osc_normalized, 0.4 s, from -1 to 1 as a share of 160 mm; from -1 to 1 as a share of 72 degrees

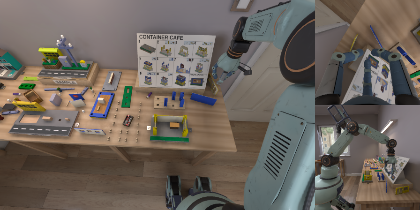R 535 -79 945, 3 -1 -100, -18 98 -1, 24, tips 0 -20 146, 17 10 146, -17 10 147. Base. Camera 45 213 1448, 54 2 -84, 4 -100 0

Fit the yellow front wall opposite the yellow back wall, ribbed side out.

[0.436, -0.157, -0.100, 0.005, 0.029, 0.025, 0.66, 0.000, 0.000, 0.000, 0.000, 0.000, 0.000, 0.000, 0.000, 0.000, 0.000, 0.000, 0.000]
